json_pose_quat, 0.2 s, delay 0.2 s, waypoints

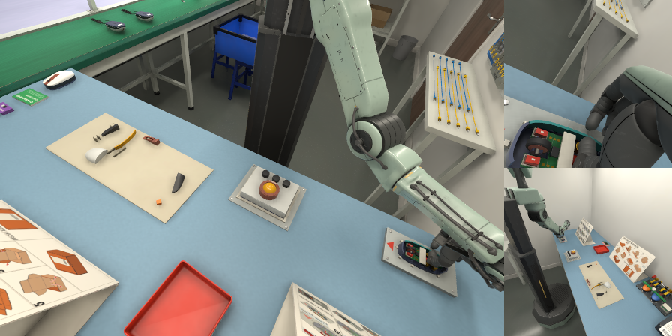R 505 411 26, -5 0 -100, -78 63 4, 3, tips 22 40 129, 24 72 131, 8 52 88, -13 49 78. Base. Camera 766 -151 621, -64 6 -76, -4 99 11
{"arm": {"position": [0.505, 0.411, 0.026], "rotation": [0.024, 0.430, -0.903, -0.009], "gripper": 0.003, "thumb": [0.022, 0.040, 0.129], "index": [0.024, 0.072, 0.131], "middle": [0.008, 0.052, 0.088], "ring": [-0.013, 0.049, 0.078]}, "base": [0.000, 0.000, 0.000]}

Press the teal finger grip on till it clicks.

{"arm": {"position": [0.505, 0.410, 0.033], "gripper": 0.002, "index": [0.024, 0.071, 0.131], "ring": [-0.013, 0.049, 0.080]}, "base": [0.000, 0.000, -0.001]}
